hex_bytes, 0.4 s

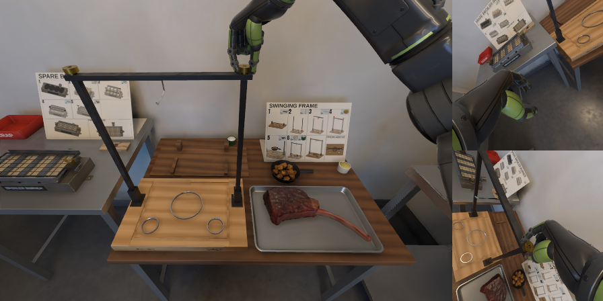R 43 137 448, 1 100 1, -63 0 77, 0, tips 2 36 125, 27 58 125, 7 44 70, -10 41 62, -22 41 56. L -577 411 74, 1 100 -1, 9 -2 -100, 42, tips 15 -18 124, 24 -75 125, 7 -76 125, -10 -40 66, -22 -39 60. Base. Head 0 41. Camera 1436, 0 65 76, 100 0 0

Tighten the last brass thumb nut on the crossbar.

8058037FF800800800FFF8397DF7F17C581A7FA8008008008008008008008008007FC8008028008008008EB800800800800800800800800800800800800800800800800800800800800
